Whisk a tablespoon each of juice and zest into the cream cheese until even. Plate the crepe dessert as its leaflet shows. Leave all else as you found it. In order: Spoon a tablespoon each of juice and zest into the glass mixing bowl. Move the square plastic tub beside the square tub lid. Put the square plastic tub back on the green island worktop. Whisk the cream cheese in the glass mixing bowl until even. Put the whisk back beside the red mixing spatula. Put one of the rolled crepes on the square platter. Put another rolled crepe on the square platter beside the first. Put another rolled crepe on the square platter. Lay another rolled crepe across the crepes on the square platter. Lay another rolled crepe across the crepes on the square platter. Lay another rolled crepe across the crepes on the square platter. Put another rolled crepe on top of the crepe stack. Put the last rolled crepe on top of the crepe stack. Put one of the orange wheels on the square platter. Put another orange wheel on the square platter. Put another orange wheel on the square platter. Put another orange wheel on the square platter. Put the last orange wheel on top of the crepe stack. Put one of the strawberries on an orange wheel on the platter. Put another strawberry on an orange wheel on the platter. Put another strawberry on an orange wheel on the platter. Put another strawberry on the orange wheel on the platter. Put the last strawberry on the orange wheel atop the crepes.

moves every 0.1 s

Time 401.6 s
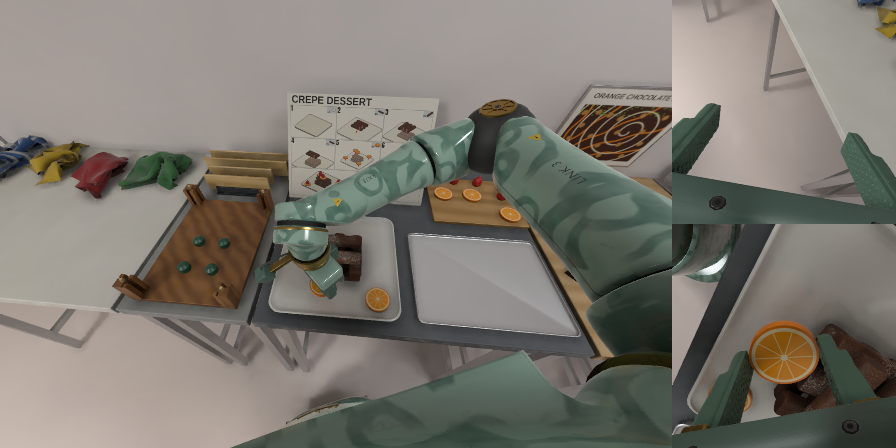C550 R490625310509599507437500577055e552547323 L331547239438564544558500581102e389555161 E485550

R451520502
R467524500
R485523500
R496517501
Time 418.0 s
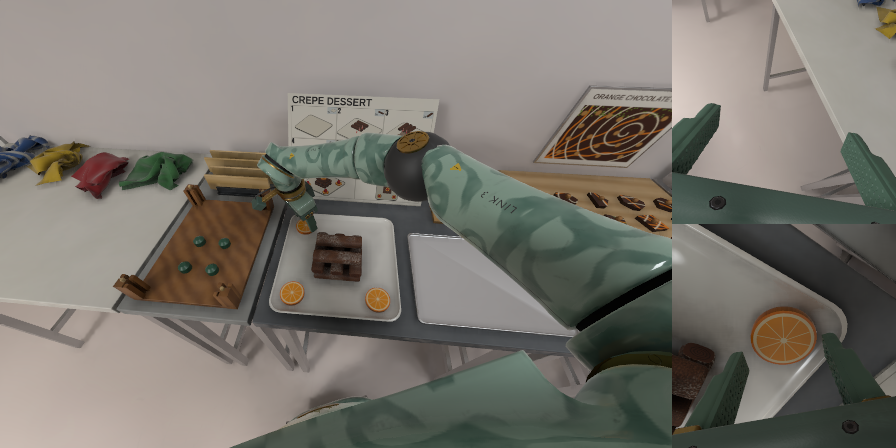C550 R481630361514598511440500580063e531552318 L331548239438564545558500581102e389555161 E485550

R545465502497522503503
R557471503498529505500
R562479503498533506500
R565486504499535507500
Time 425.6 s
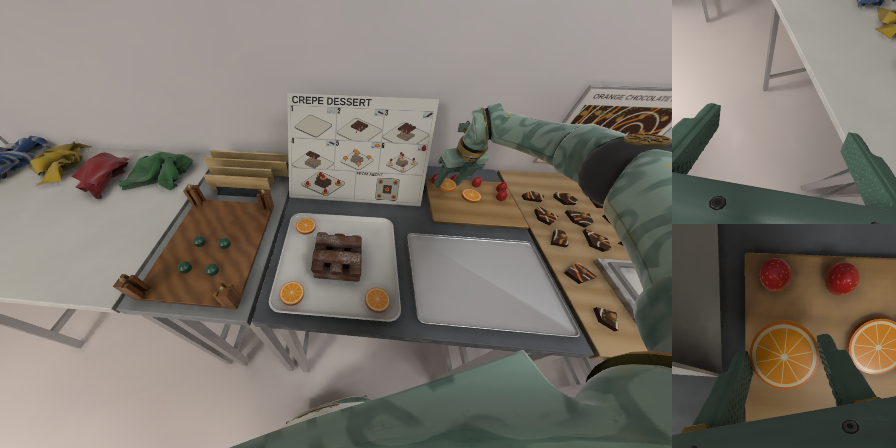C550 R588625393497598519599500516055e598552312 L331548239438564545558500581102e389555161 E485550

hold
hold
hold
hold
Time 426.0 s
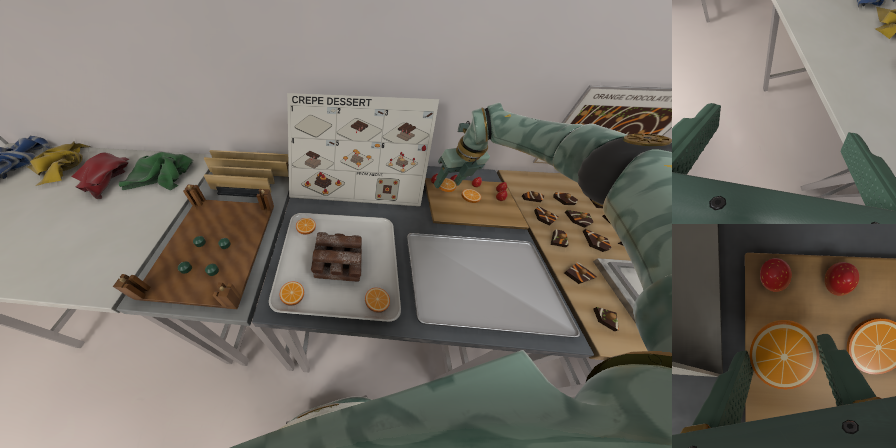C550 R588625393497598519599500516055e598552312 L331548239438564545558500581102e389555161 E485550

hold
hold
hold
hold
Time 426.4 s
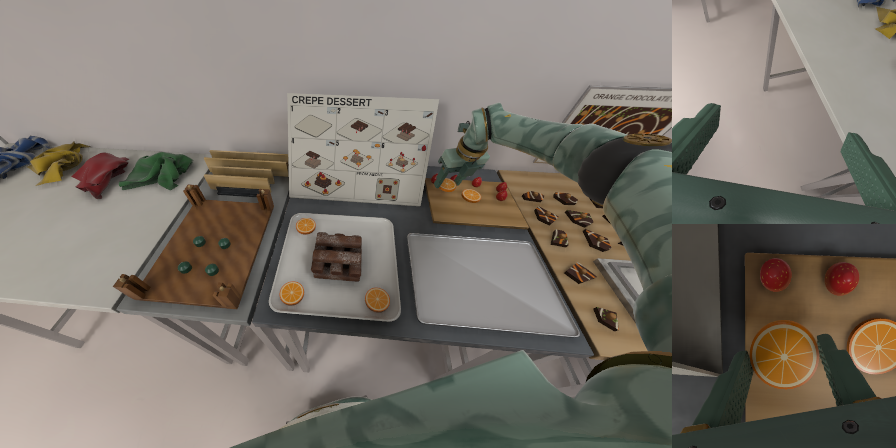C550 R588625393497598519599500516055e598552312 L331548239438564545558500581102e389555161 E485550

hold
hold
hold
hold
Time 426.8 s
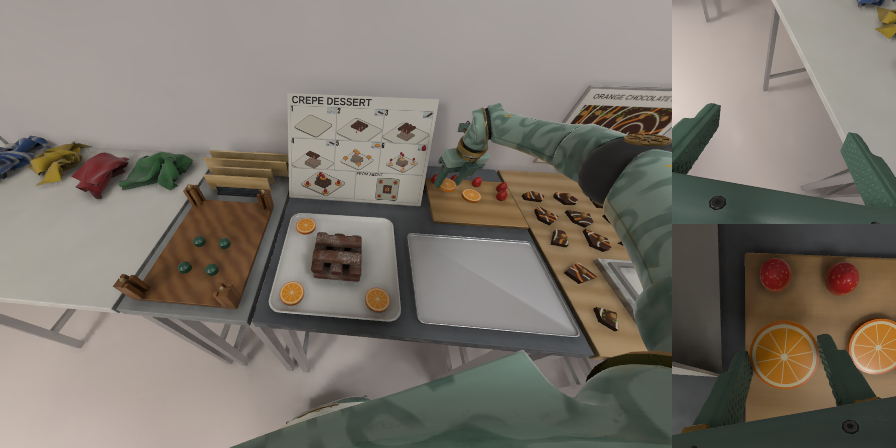C550 R588625393497598519599500516055e598552312 L331548239438564545558500581102e389555161 E485550

hold
hold
R505500488500499500500
R506500476500498500500
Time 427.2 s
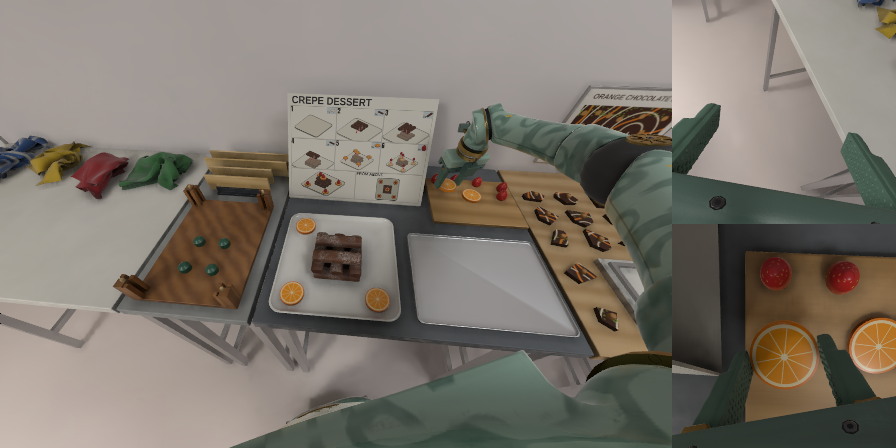C550 R588626391497598519599500517055e600552311 L331548239438564545558500581102e389555160 E485550

R491500466500494501500
R470501463499490501500
R453502466499487500500
R444503470499486500500
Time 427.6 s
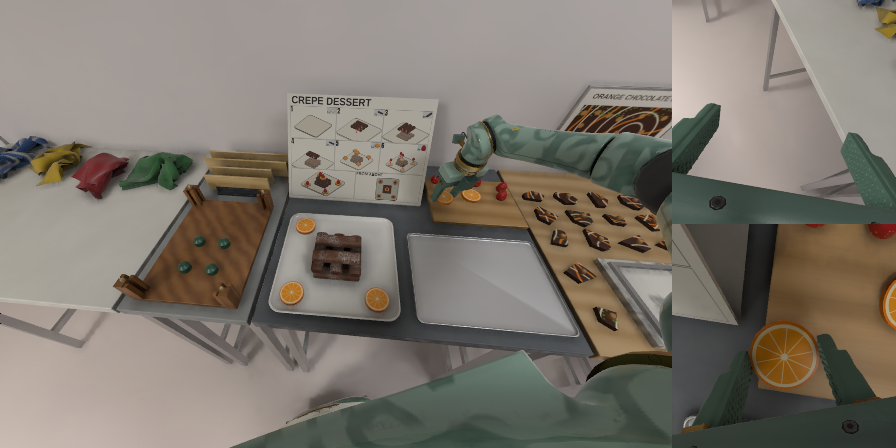C550 R578626378495598519596500529055e610550304 L331548239438564545558500581102e388556161 E485550

R440503472499486500500
R441503473499486500500
R441502472500485501500e486499511
R442502473500485501500
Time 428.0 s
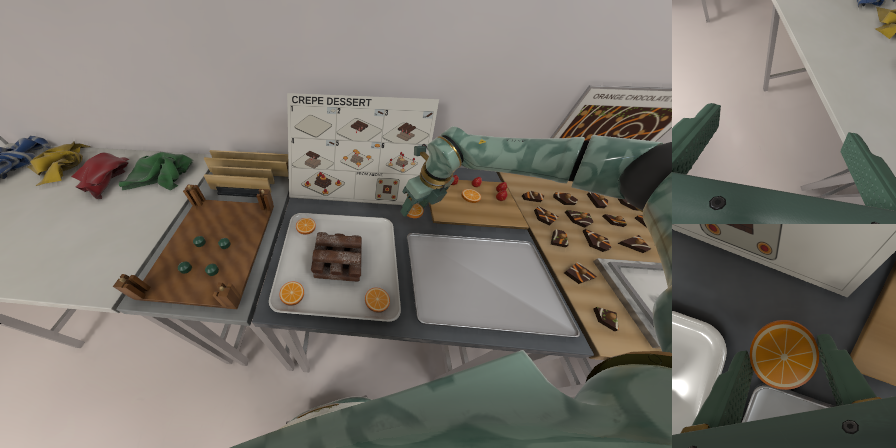C550 R556627368492598517589500546055e606550307 L331548239438564545558500581102e388555161 E485550

R444502474500486500500
R447504475499487500500
R461511481500491501500
R476519488500496501500
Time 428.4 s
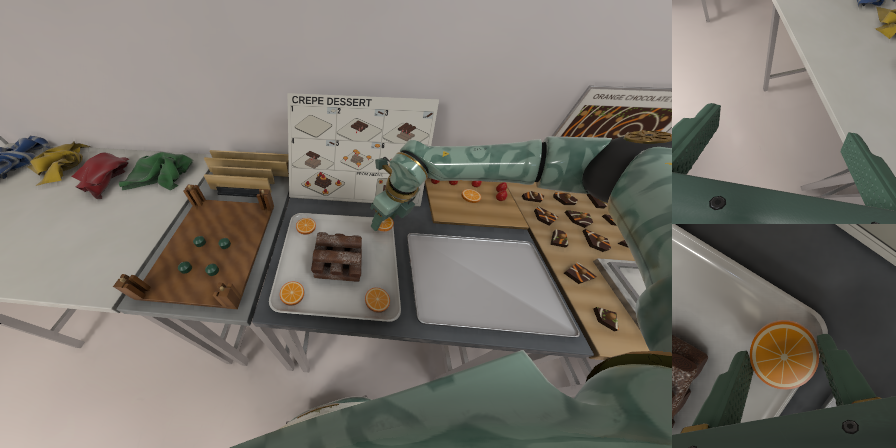C550 R532630357488598515578500563055e598552313 L331548239438564545558500581102e389555161 E485550

R490520494
R498514498500500500500
R500507500
R500502500500500500510
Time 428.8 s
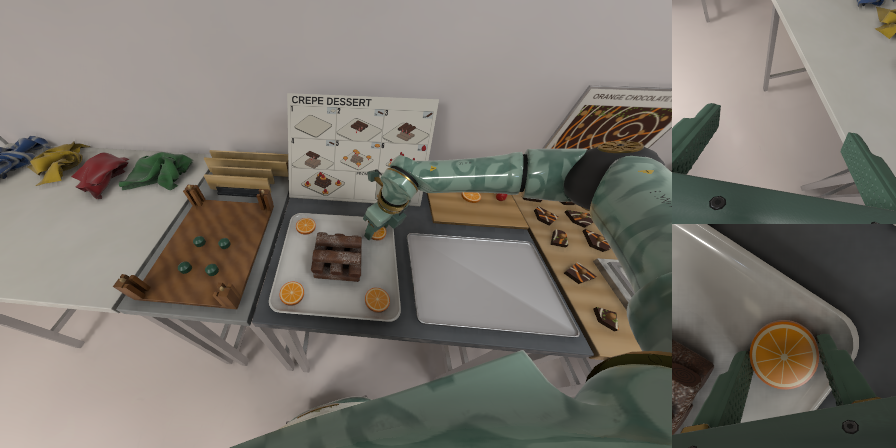C550 R529636355488598515577500564055e595555313 L331548239438564545558500581102e389555160 E485550

R500500500500500500507
hold
hold
hold
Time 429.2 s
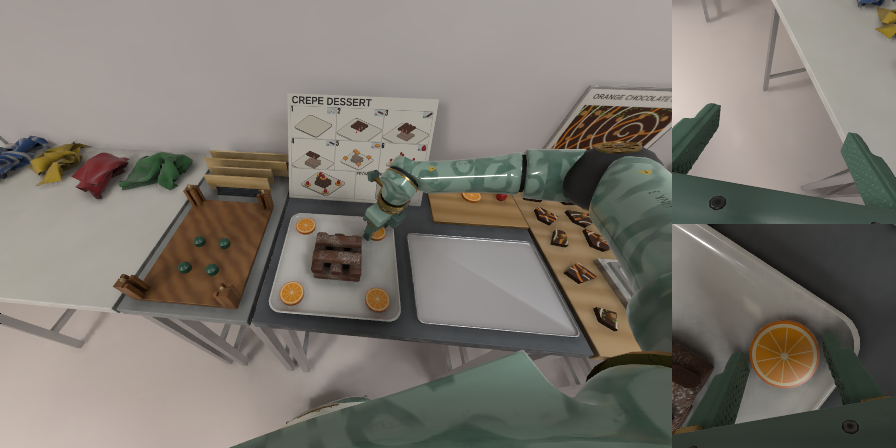C550 R529636356488598515577500564062e595556313 L331548239438564545558500581102e389556161 E485550

hold
hold
hold
hold
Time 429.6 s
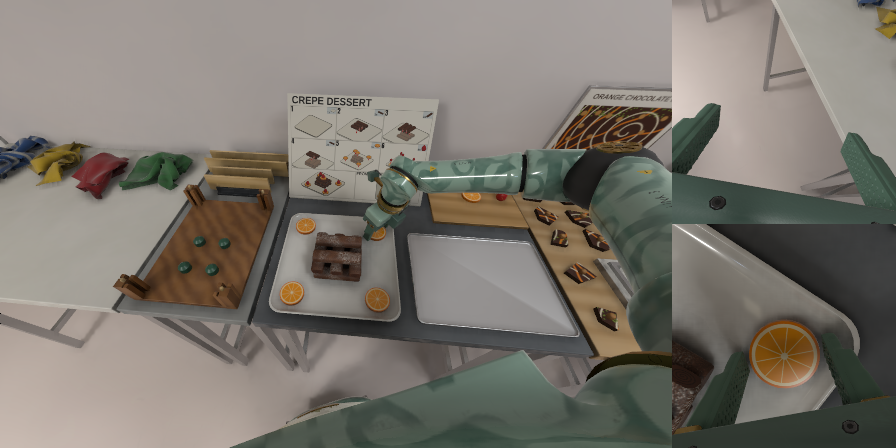C550 R529636356488598515577500564062e595556313 L331548239438564545558500581102e389556161 E485550

R504489501500501500500
R510479504500502500500
R527479512500507500500
R546486518500513500503
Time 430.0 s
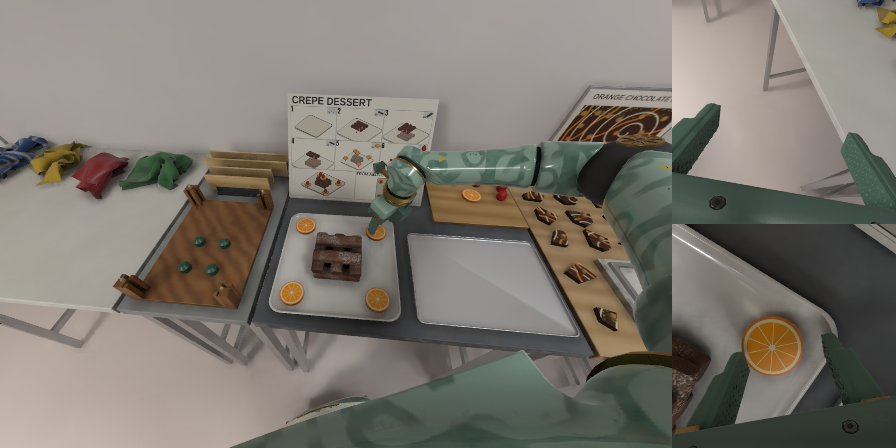C550 R534630358488598515580500560062e599552312 L331548239438564545558500581102e389556161 E485550

R557489523500516500500
R558490523500517500500
R559489524500517500500
R558489524500517499500
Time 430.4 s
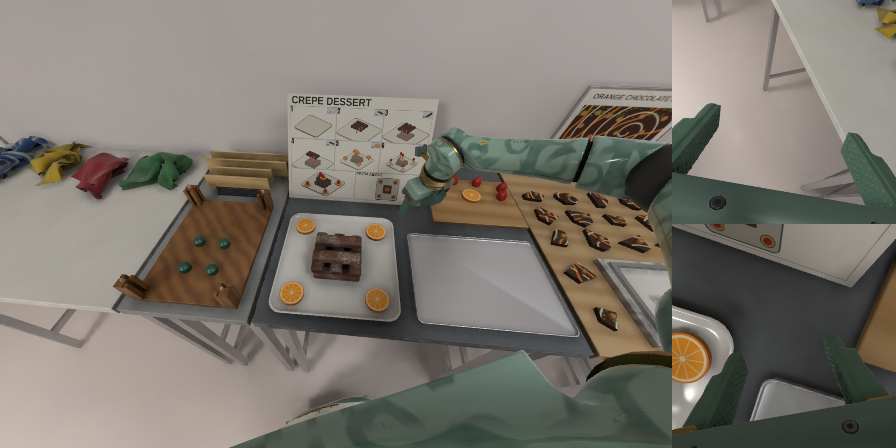C550 R558626367492598518592501539065e609550305 L331548239438564545558500581102e389556161 E485550

R558489524500516499500
R558489524500516500504
R558489524500517500500
R558489523500517499500
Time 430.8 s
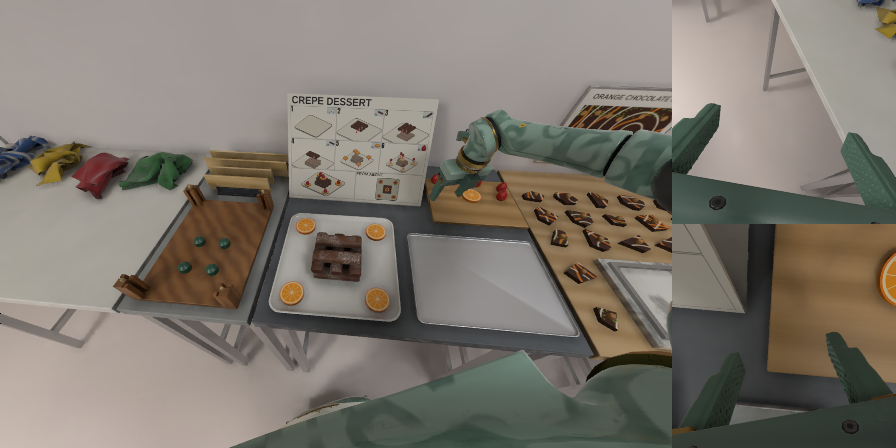C550 R583621377496598518599501516069e612548302 L331548239438564545558500581102e389556161 E485550

R557489524501516499500
R556490523501515499500
R546492518500513499500
R532493513500509499503
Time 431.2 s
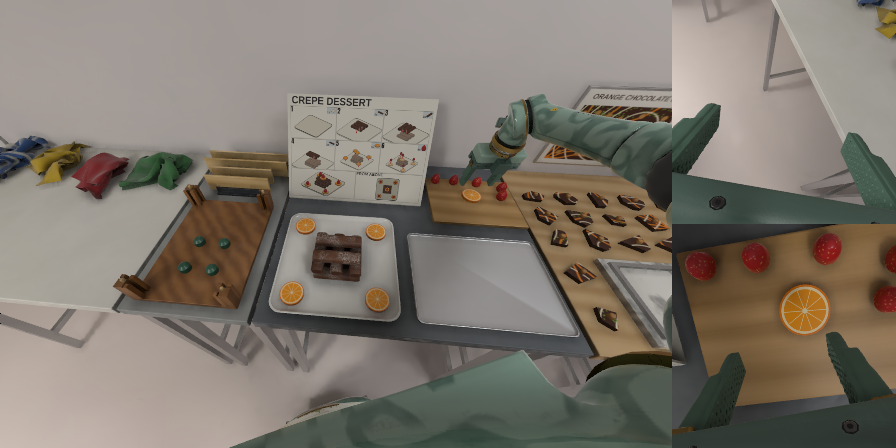C550 R605617385501598519600500495069e610548304 L331548239438564545558500581102e388556161 E485550

R516496507501505499500
R505499503
R501500500500500500497
R500500500500500500500
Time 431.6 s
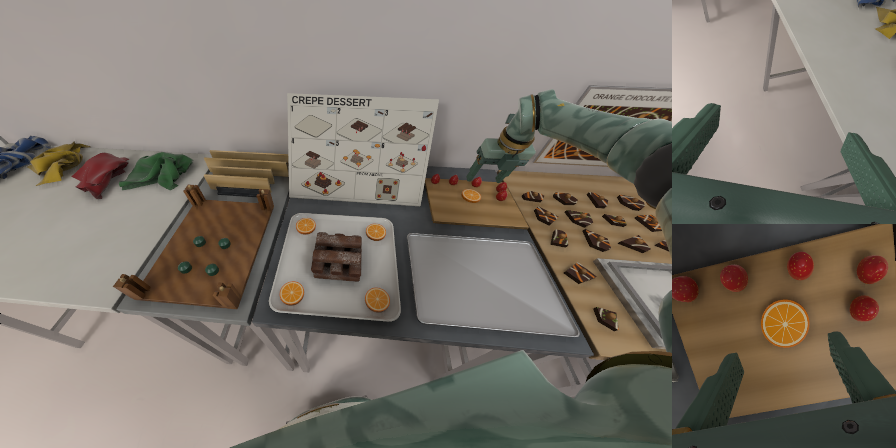C550 R610616387502598519600500491071e609548306 L331548239438564545558500581102e389556161 E485550

hold
hold
hold
hold
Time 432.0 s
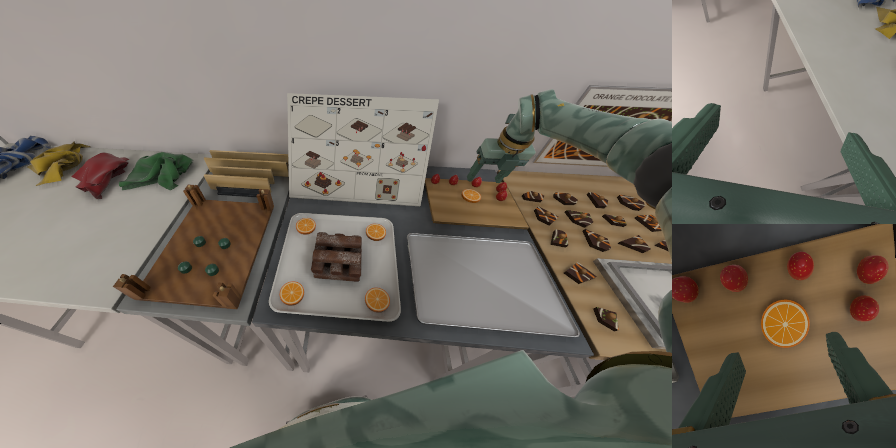C550 R610616387502598519600500490069e609548305 L331548239438564545558500581102e389556161 E485550

hold
R500499500500500500503
hold
hold
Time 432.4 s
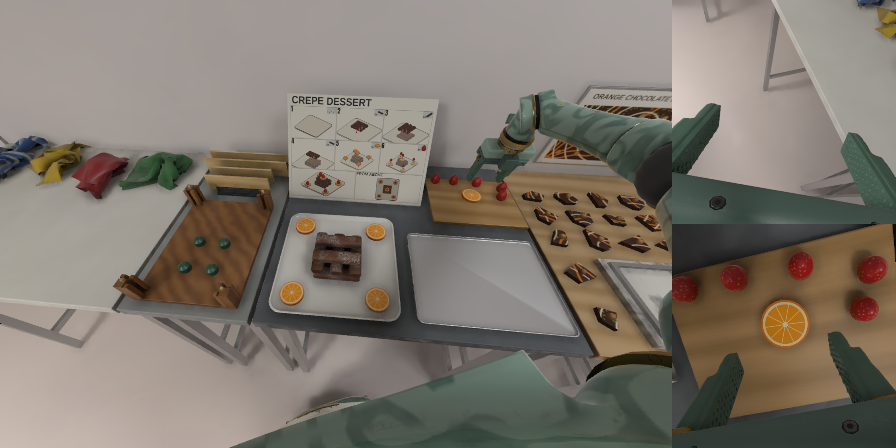C550 R610616387502598519600500490072e609548305 L331548239438564545558500581102e389556161 E485550

R500500500500500500497
hold
hold
hold
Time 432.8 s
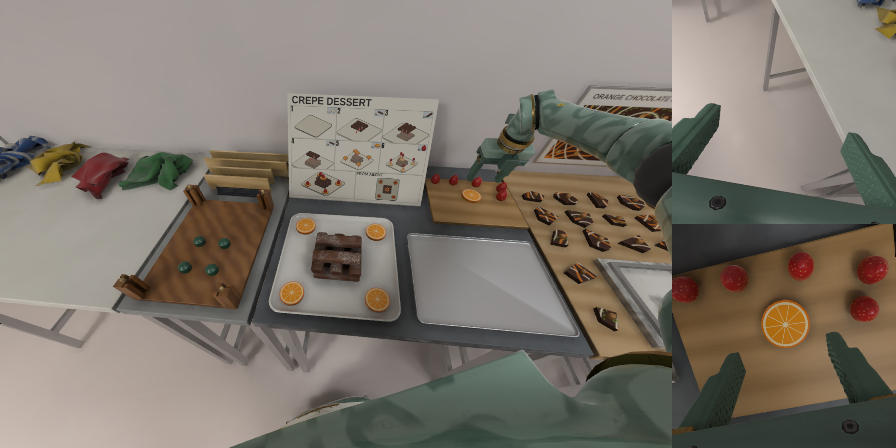C550 R610616387502598519600500490069e609548306 L331548239438564545558500581102e389556161 E485550

hold
hold
hold
R500499499500500500503
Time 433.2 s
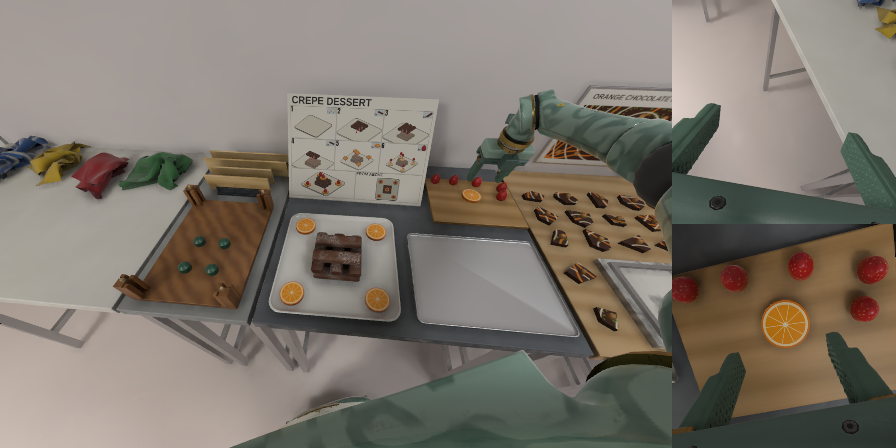C550 R610616387502598519600500490069e609548306 L331548239438564545558500581102e389556161 E485550

hold
R500500500
R500500500500500500497
R500506502
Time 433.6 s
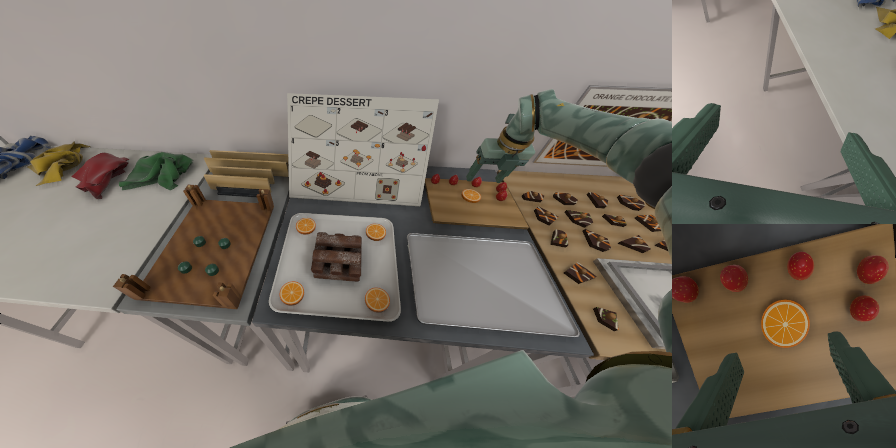C550 R610616387502598519600500490069e609548306 L331548239438564545558500581102e389556161 E485550

R501514504
R501523506
R501529508
R501529506
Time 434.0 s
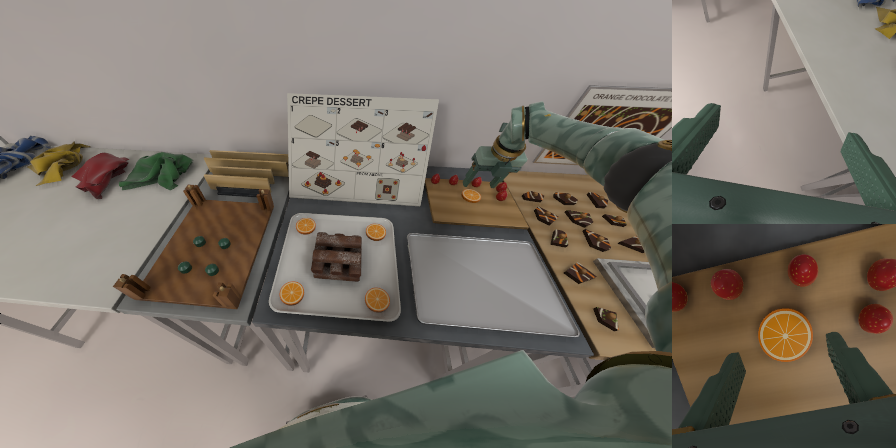C550 R610625390502598519600500490069e603553309 L331548239438564545558500581102e389556161 E485550

R500525503501500500503
R500519501
R500515500
R500510500500500499497
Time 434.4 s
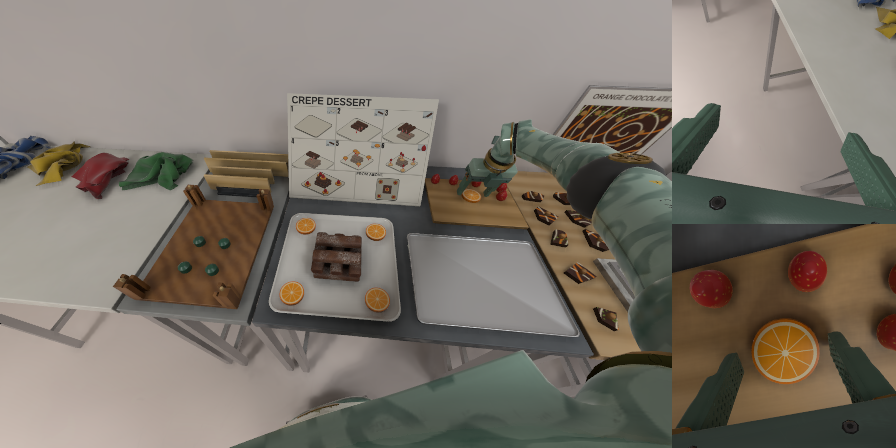C550 R610634390502598519600500490072e597559312 L331548239438564545558500581102e389556161 E485550

hold
hold
R501500499500500500497
hold
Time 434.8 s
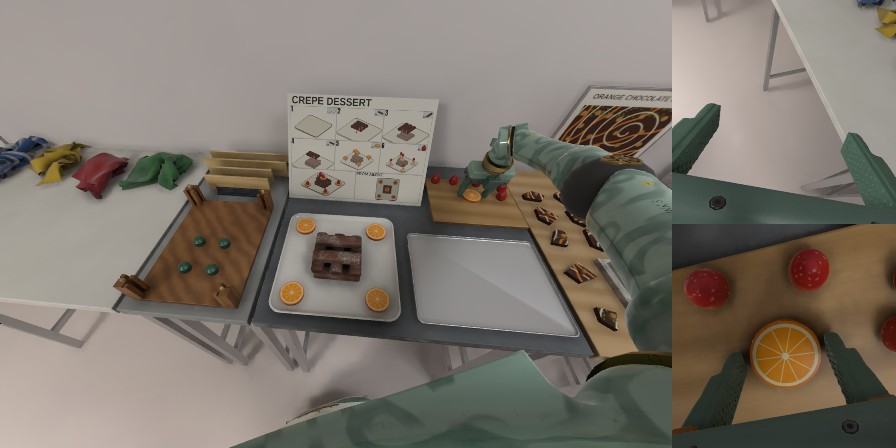C550 R610635390502598519600499490066e596560312 L331548239438564545558500581102e389556161 E485550

R500500500500500500497
hold
R500499500500500500497
hold
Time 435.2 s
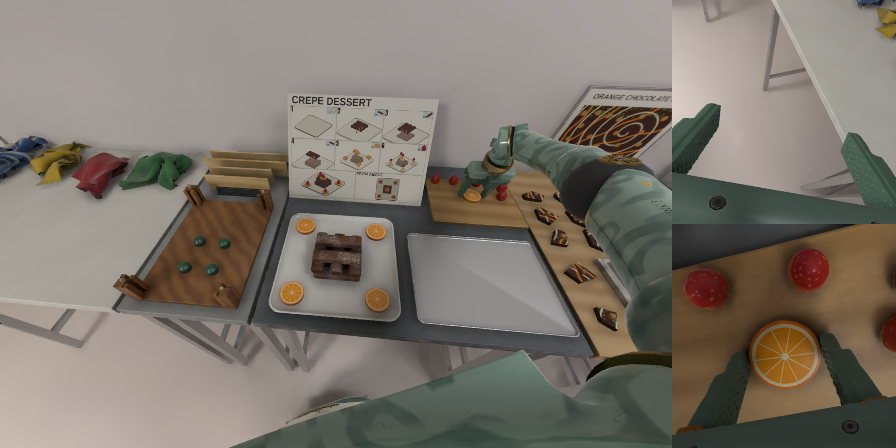C550 R610636390502598519600499490060e596560312 L331548239438564545558500581102e389556161 E485550

R500499500500500500497
hold
R500500499500500500497
hold
